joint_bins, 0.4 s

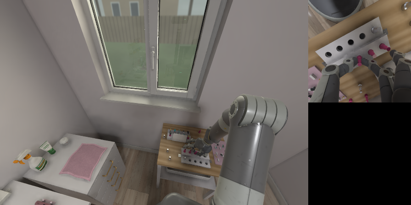R joints 1 37 -3 120 20 26 -104, 523 9 59, 5 14 -99, 34 93 15, 7, tips 0 -17 175, 30 94 176, 0 13 177, -30 95 176. Torso joints 768. Base. Camera 20 186 890, 74 28 -62, 35 -94 0

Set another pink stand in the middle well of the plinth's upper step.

119 129 122 127 124 127 137 0 128 128 128 128 128 128 128 128 128 128 128 128 128 128 128 128
